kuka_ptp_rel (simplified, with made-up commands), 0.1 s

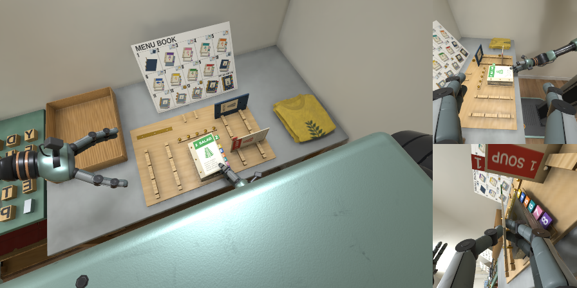R joints -41 -4 93 141 -36 16, 330 -136 76, 93 33 -13, -5 -24 -97, 0, tips 0 -9 144, 12 6 146, -12 6 146. L joints -2 37 122 96 -85 30, 381 145 317, 0 -87 -50, -100 0 0, 126, tips 0 75 145, 12 -74 147, -12 -74 147. Torso joints 836. Base. Camera 109 -22 777, 41 -17 -90, -37 -93 0

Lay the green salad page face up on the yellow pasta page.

R: SET_thumb({thumb_x 0.0, thumb_y -12.0, thumb_z 7.0})
R: SET_index({index_x 0.0, index_y 10.0, index_z 6.0})
R: SET_middle({middle_x 0.0, middle_y 10.0, middle_z 6.0})
